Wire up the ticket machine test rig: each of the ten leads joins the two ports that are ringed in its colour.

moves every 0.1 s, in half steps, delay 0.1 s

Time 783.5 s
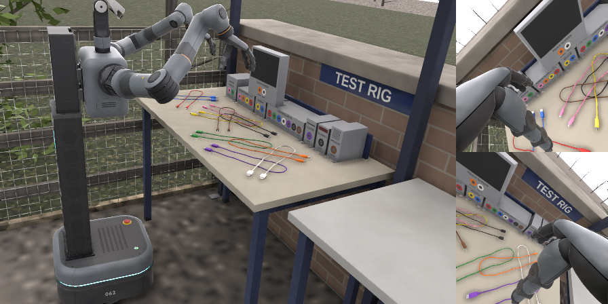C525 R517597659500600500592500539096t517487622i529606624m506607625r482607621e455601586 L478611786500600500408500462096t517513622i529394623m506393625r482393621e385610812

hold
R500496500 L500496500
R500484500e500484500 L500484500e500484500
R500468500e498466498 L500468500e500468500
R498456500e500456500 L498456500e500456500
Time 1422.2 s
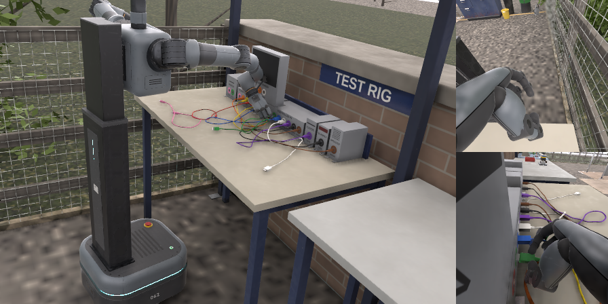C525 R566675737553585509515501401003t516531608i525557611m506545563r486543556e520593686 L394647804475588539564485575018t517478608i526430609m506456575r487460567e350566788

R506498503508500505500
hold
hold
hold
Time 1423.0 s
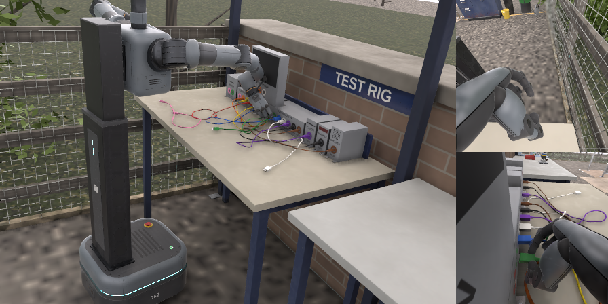C525 R566675737551585512515504401003t515531608i525557611m506545563r486543556e521593684 L394647804474588539564485575018t517478608i526430609m506456575r487460567e350566788

hold
hold
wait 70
R504498500508500501500t504517492i499483488r500500501
R504496498514500502500t506525486i498476481
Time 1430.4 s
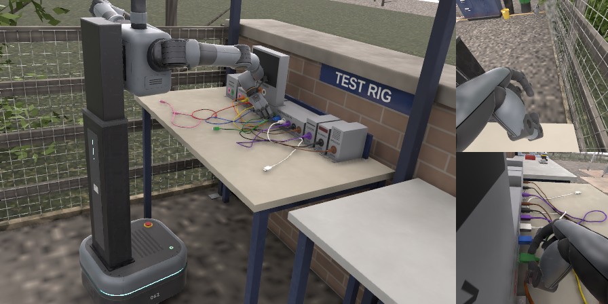C525 R566675737551585512515504401003t515531608i525557611m506545563r486543556e521592684 L394647804474588539564485575018t517478608i526430609m506456575r487460567e350566788

R506494499512500501500t506527484i498475479
R506494501508500499500i498474479
R506494503499500492500
R506496505489500487500t508528483
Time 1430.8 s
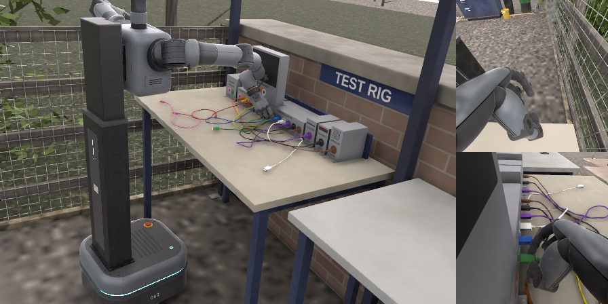C525 R567674737551584518515512402003t513531608i525556611m506545563r486543557e523591681 L394647804474588539564485575018t517478608i526430609m506456575r487460567e350566788

R506496505485500488500
R506496503487500491500
R508498501i498473478
R508500501504500500500
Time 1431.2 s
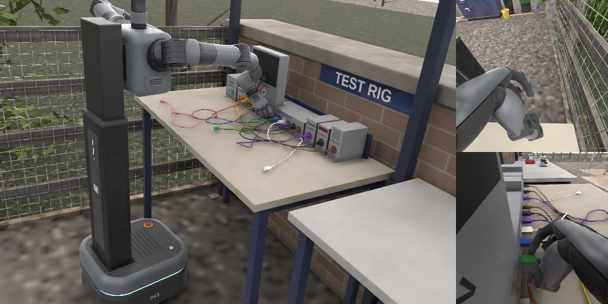C525 R567674737557581511515502401002t511533608i525556611m506545563r486543557e520592685 L394647804474588539564485575018t517478608i526430609m506456575r487460567e350566788

R508502501511500505500
R510504505513500507500
R509502507506500503500
R509500509498498498500
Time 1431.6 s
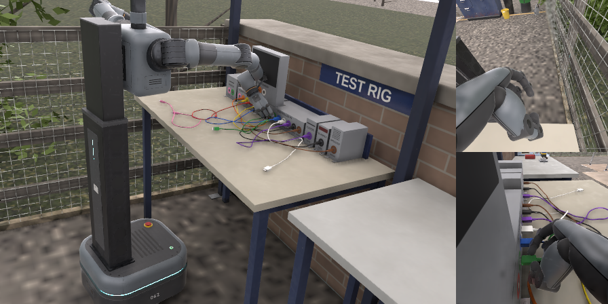C525 R568674737555582515515509401002t511533608i525556611m506545563r486543557e522592683 L394647804475588539564485575018t517478608i526430609m506456575r487460567e350566788

R511500507
R511500507
R510500505500500500500
hold
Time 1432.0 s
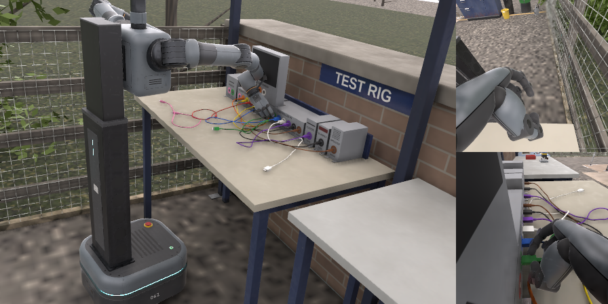C525 R568674738555582514516507401002t511533608i525556611m506545563r486543557e521592683 L394647804475588539564485575018t517478608i526430609m506456575r487460567e350566788

Rt511528483i498472477
hold
L504500500500498500500t500499500i500501500
R504500504 L515502492500492500500
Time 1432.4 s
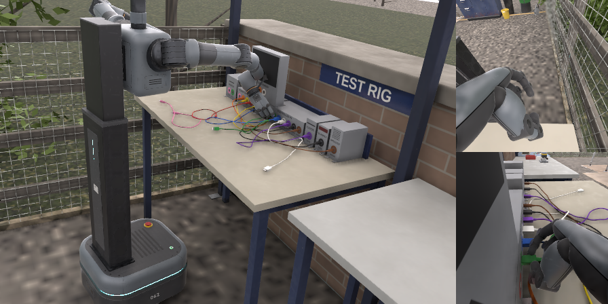C525 R568674738555582514515507401001t510533608i525556612m506545563r486543557e521592684 L394647804474588539564485575018t517478608i526430609m506456575r487460567e350566788

R502500502 L532504479500484500500
R498502500 L552506461500474502500
R496502500i498473478 L570506447498466500500
Rt509521488i498479483m500499503r500499502 L581508436498462500500
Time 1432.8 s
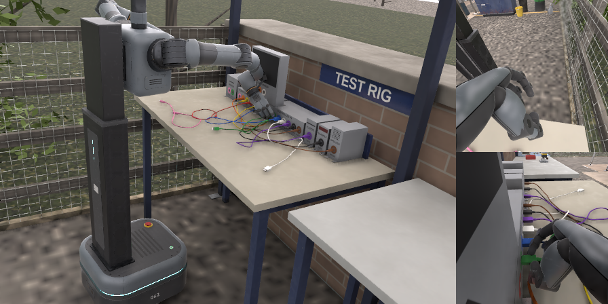C525 R568674738556582514516507401001t511533608i525556612m506545563r486543557e522591683 L404648796467588534549485586017t517477608i526431609m506456575r487460567e360565794

Rt508507496i500495492m500498507r500499505 L586508431498460500500
Rt505496500i501507497m500501508r500497507 L588510429498462500500e578500527
Rt505495500i501508497m500499508r500498508 L590510427498464498500
Rt505494500i501508499m500500505r500499507 L590510427500464498500
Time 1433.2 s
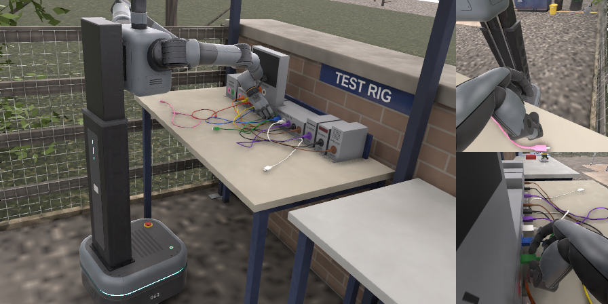C525 R567674738555582514516507401006t515531608i525561608m506544572r487540564e522591683 L423650780458588523523486596017t517477608i526431609m506456575r487460567e378566800

R500496496i501506500r500500505 L591512425498464498500
R493484491500502500500t501499499i500504500r500501503 L591512425498466498500
R484468482500504500500t499497500i500503501r500501501 L592512428498466498500e572512504
R474456461502514502500t499495500i500504501r500500498 L590512427498466498500e570512500
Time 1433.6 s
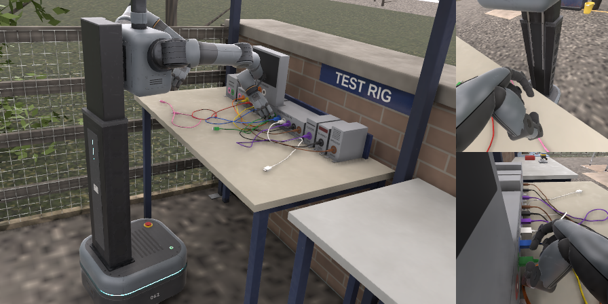C525 R566671737556582514515507401012t518527608i526567608m506544574r487540569e522590682 L441653766454588512501486599017t517477608i526431609m506456575r487460567e390569802

R467450436502526504500 L588514427498466498500e569514495
R463456413502534504500 L588514427498466498500e565518493
R461464401502536504500 L590514427500466498500
R461468397502536504500 L590516427500464498500
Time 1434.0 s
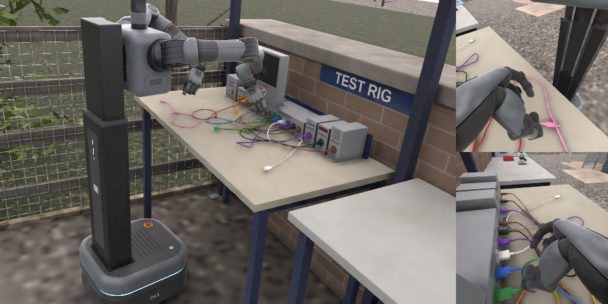C525 R559662721556583505495509401018t517523608i526570609m506544575r487540567e527583672 L460656750452588500476487596017t517477608i526431609m506456575r487460567e406572801

R461472395502536504500 L590518427498464496500
R464476391502536504500e508466424 L588520429498466496500
R464478391502534504500e503464422 L586522429498464498500
R464480391502534504500e498474411 L586524431498462498500
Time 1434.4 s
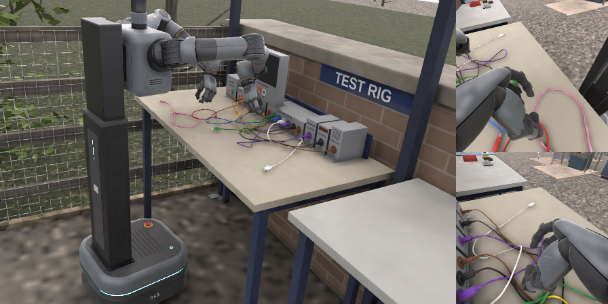C525 R550655695553585491467511406018t517523608i526571609m506544575r487540567e531574649 L482660731454588485448487585017t517477608i526431609m506456575r487460567e424578796

R464484389502536504500e492484407 L586526431500462496500
R466484390502536502500e484484404 L584532433500462496500
R466484388502536502500 L579538436498462496500
R466486388504536502500 L564546451498466496500
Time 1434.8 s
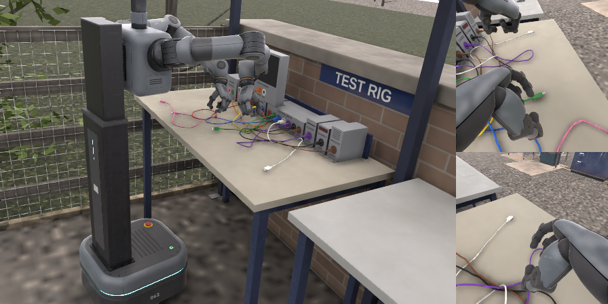C525 R542651670548586480444512418018t517523608i526571609m506544575r487540567e528570627 L501667716461588473427488567017t517477608i526431609m506456575r487460567e437584788

R466486390504536502500 L546550465500472498500
R468486392504538502500 L526546481500482498500
R469488396504538502500 L511536493
R472490408502536502500 L502522500
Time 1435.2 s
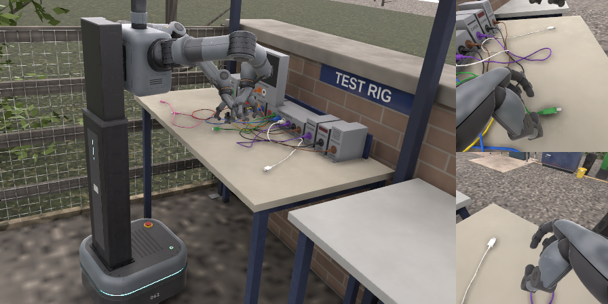C525 R536649649541587473426514434018t517523608i526571609m506544575r487540567e519568610 L508676711465588468418488557017t517477608i526431609m506456575r487460567e442589784

R478492425502532502500
R486494448502524500500
R492498467502516500500
R496498485500510500500
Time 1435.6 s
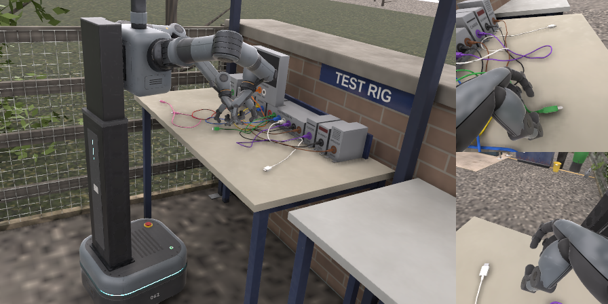C525 R531647634534588467414515452018t517523608i526571609m506544575r487540567e507566595 L508678710466588468418489557017t517477608i526431609m506456575r487460567e442591784

L500500502500498500500
R500500500
hold
L498500498i500501500
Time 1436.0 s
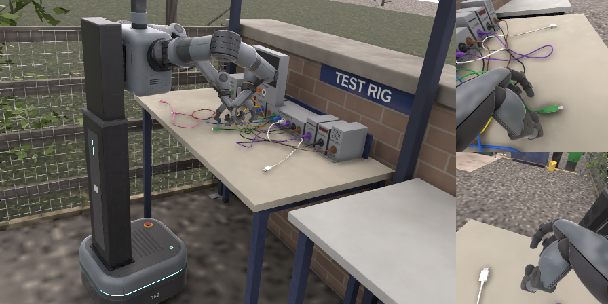C525 R531647633533588466412515454018t517523608i526571609m506544575r487540567e505566594 L508678711466588467418489556017t517477608i526431609m506456575r487460567e441591784

L494500495
L493502493502500498500
L493502493
L491502493502500496500
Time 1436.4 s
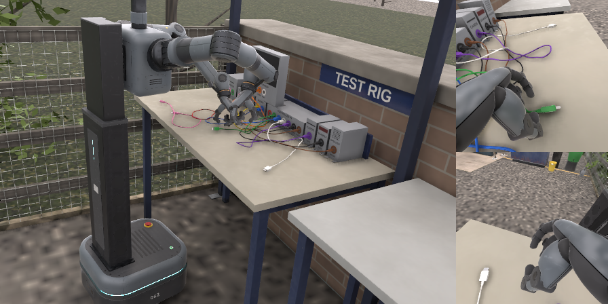C525 R531647633533588466412515454018t517523608i526571609m506544575r487540567e505566594 L506678710467589468418489556016t517476608i526432609m506456575r487460567e442590784

L491502493502500496500
L491504493505500494500
L490504495505500494500
L490504495505498494500
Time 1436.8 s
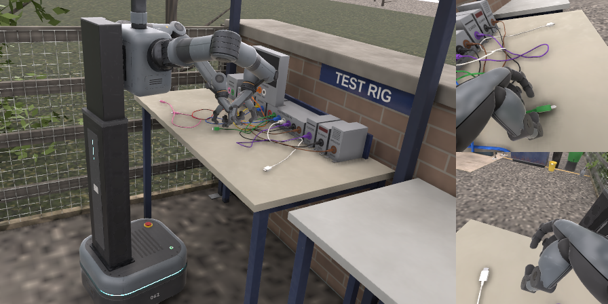C525 R531647633533588466412515454018t517523608i526571609m506544575r487540567e505566594 L504679708470591471417490555016t517477608i526432609m506456575r487460567e442588784

L492504495505498494500
L493504493505500494500
L493506493505500494500
L493508493
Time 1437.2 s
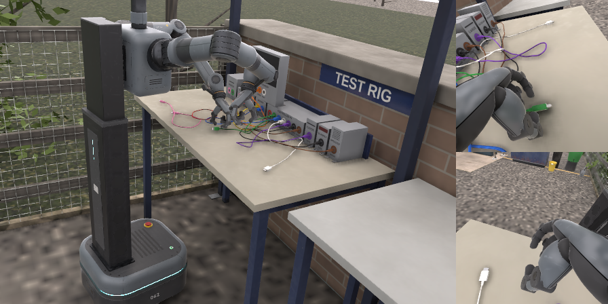C525 R531647633533588466412515454018t517523608i526571609m506544575r487540567e505566594 L503681707474593474416492554016t517477608i526432609m506456575r487460567e442586783

L495508493502500498500
L494508495
L496508498
L496510498
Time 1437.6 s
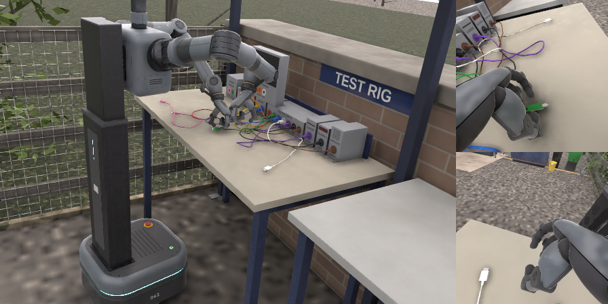C525 R531647633533588466412515454018t517523608i526571609m506544575r487540567e505566594 L502682706475593475416492554016t517477608i526432609m506456575r487460567e443585783

L498510500
L500508500
L500506500
L500506500
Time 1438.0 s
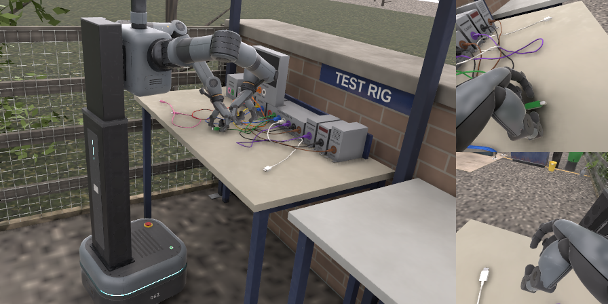C525 R531647633533588466412515454018t517523608i526571609m506544575r487540567e505566594 L502684706475593475416492554016t517477608i526432609m506456575r487460567e443587782

L500508500
L500508500
L500500500t500499500
Li500499501
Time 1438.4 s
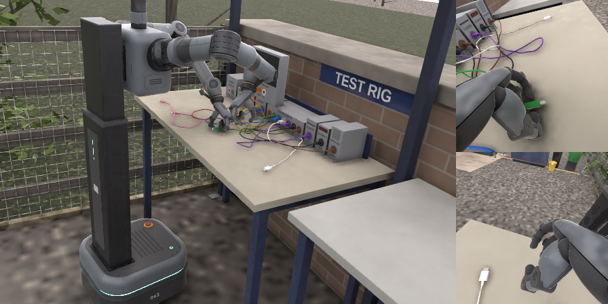C525 R530647633533588466412515454018t517523608i526571609m506544575r487540567e505566594 L502685706475594475416492554016t518477608i526432609m506456575r487460567e443588782

hold
L498500500i500499500
hold
hold
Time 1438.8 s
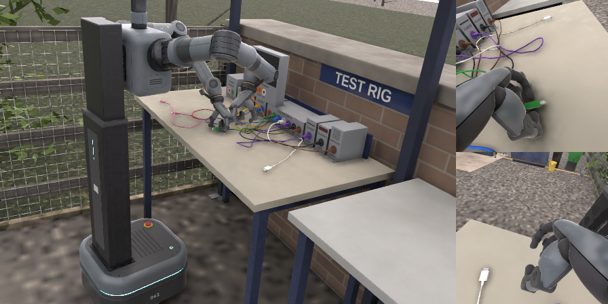C525 R531647633533588466412515454018t517523608i526571609m506544575r487540567e505566594 L502685706475593475416492554015t518476608i526431609m506456575r487460567e443588782

L500502500t500498500i500501500
Lt500495500i500505500
L500504500
L500506500i500505500
Li499504500
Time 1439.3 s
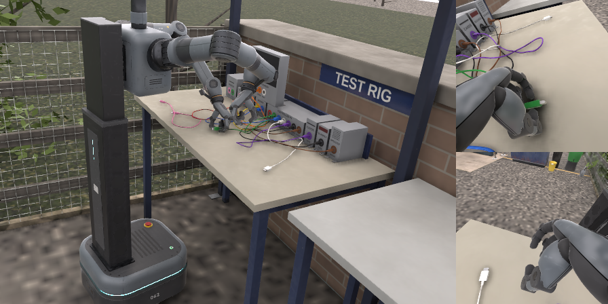C525 R531647633533588466412515454018t517523608i526571609m506544575r487540567e505566594 L502685706475593475416492554009t518472607i526436608m506456575r487460567e443588782

L498508500t499499500i499504500
Lt499498500i499504500
Lt499497501i499504501
Li499504501
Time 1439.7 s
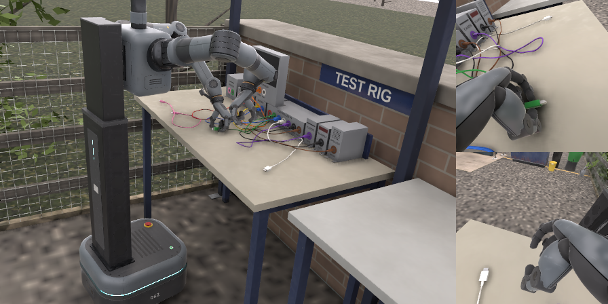C525 R530647633533588466412515454018t517523608i526571609m506544575r487540567e505566594 L502685706475594475416492554004t518469607i525441608m506456575r487460567e443588782

L498506502t499497501i499504501
L498498502t499497501i499504501
L498490500t499501500i500501500
L500480500t501494497i500507495m500500498r500499499
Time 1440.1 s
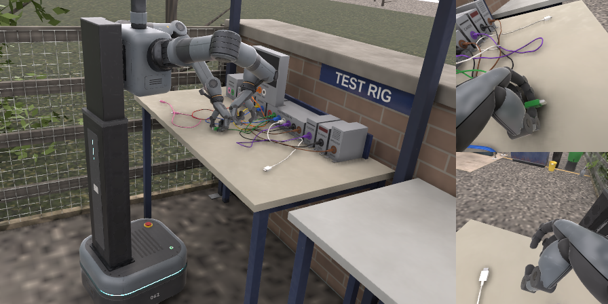C525 R531647633533588466412515454018t517523608i526571609m506544575r487540567e505566594 L502685706475593475416492554000t517467608i525444610m506456575r487460567e443588782

L500474500t502487493i499512491m500500497r500500497
L500474500t502491496i500507495m500500497
L500478500t502491497i500508496m500500497r500500497
L500482500t502492498m500500497r500500497
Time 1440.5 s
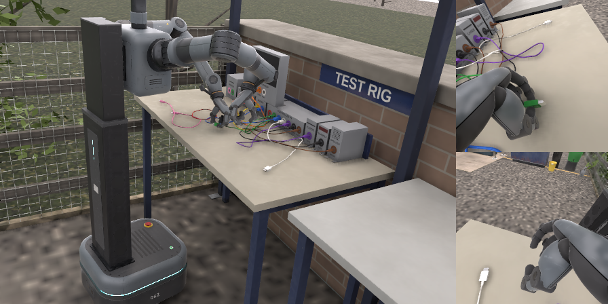C525 R531647633533588466412515454018t517523608i526571609m506544575r487540567e505566594 L502679706475594475416492554000t517466606i525446608m506456571r487460563e443582783

L500488500m500500497r500500497
Lm500500497r500500497
hold
Lm500500497r500499497
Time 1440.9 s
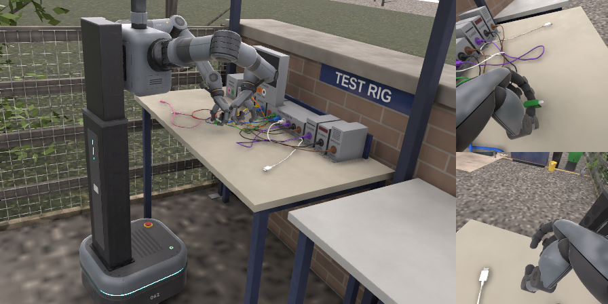C525 R531647633533588466412515454018t517523608i526571609m506544575r487540567e505566594 L502677706475593475416492554000t516465607i525446609m506456568r487460560e443581783

hold
Lm500500497r500499498
L496496502500508500500
L492492503500520502500
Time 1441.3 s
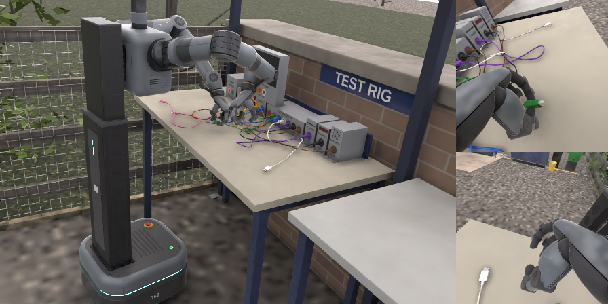C525 R531647633533588466412515454018t517523608i526571609m506544575r487540567e505566594 L502677706475593475417492555000t516465607i525446609m506456565r487459557e443581783

L487488505500532502500m500499499r500499499
L485484506500542504500
L483482508500550504500
L479482510500554504500
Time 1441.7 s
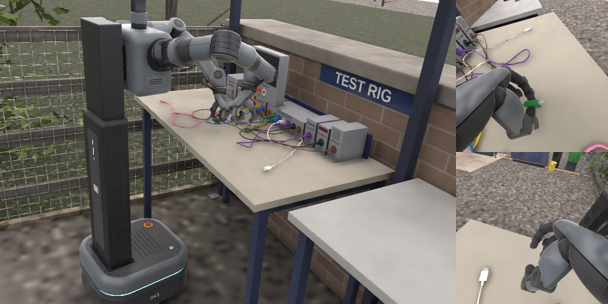C525 R531647633533588466412515454018t517523608i526571609m506544575r487540567e505566594 L498674708466593484439491578000t516465607i525446609m506455564r486458556e442585784

L479484512502554504500
L478484514501554506500t503490496i499511494
L478484520501554506500t503488494i499512492
L477486528502552504500t504486493i499514491
